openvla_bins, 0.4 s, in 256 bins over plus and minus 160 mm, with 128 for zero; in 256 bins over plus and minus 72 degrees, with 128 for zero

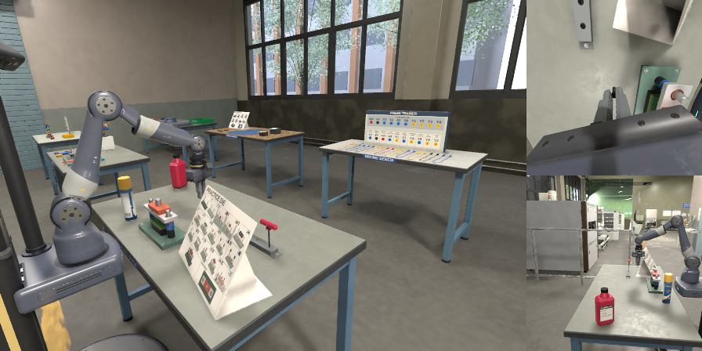R -262 83 1194, 5 96 28, -49 27 -83, 9. Base. Camera 580, -4 -96 -29

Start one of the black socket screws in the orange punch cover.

57 120 106 128 118 124 1 128 128 128
